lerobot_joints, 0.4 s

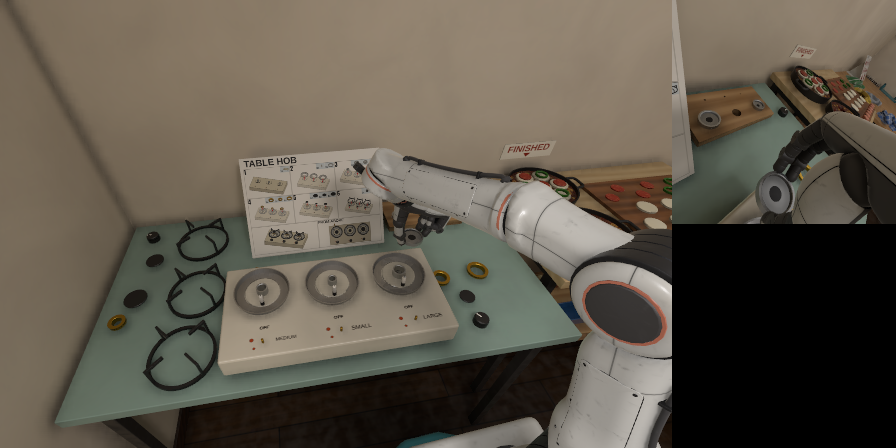R joints -18 9 99 -66 87 75, 607 33 155, 3 -3 -100, 36 -93 4, 52, tips 21 29 177, 34 102 178, 9 102 178, -14 61 79, -31 59 72. Torso joints 373. Base. Camera 24 366 762, 73 -15 -67, -20 -98 0
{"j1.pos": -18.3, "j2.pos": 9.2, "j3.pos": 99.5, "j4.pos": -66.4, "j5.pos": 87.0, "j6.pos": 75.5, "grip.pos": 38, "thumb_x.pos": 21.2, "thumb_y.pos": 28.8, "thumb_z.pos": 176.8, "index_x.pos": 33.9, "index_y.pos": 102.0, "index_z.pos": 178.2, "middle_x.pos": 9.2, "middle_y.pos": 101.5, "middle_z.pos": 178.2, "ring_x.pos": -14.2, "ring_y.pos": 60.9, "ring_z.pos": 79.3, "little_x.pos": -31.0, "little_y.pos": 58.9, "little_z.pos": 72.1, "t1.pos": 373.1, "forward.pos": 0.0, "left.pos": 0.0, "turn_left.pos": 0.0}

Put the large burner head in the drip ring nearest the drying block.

{"j1.pos": -25.9, "j2.pos": 6.7, "j3.pos": 102.3, "j4.pos": -68.4, "j5.pos": 101.2, "j6.pos": 81.5, "grip.pos": 27, "thumb_x.pos": 22.0, "thumb_y.pos": 42.1, "thumb_z.pos": 174.9, "index_x.pos": 33.1, "index_y.pos": 95.6, "index_z.pos": 177.1, "middle_x.pos": 9.0, "middle_y.pos": 96.3, "middle_z.pos": 176.8, "ring_x.pos": -14.4, "ring_y.pos": 61.3, "ring_z.pos": 78.6, "little_x.pos": -30.2, "little_y.pos": 58.4, "little_z.pos": 72.8, "t1.pos": 373.1, "forward.pos": 0.0, "left.pos": 0.2, "turn_left.pos": 0.0}
